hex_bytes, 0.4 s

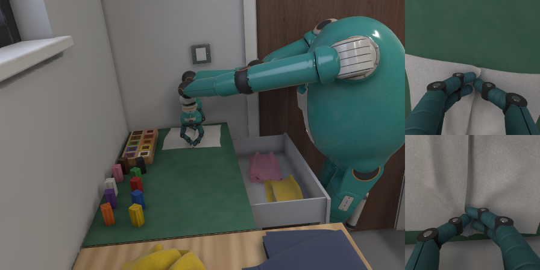R -96 600 1441, -1 100 0, -100 -1 -2, 0, tips 0 -11 142, 12 -2 145, -12 6 143. L -95 600 1271, 1 100 0, -100 1 -2, 0, tips 0 10 142, 12 -2 144, -12 -7 144. Base. Camera 1415, -4 41 91, 100 10 0

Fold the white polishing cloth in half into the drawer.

83C800777800800800FFF80081D7FD8008008008007F17F382B7FA76C800800800FFF8007F37F98008127FC8008107F8800800800
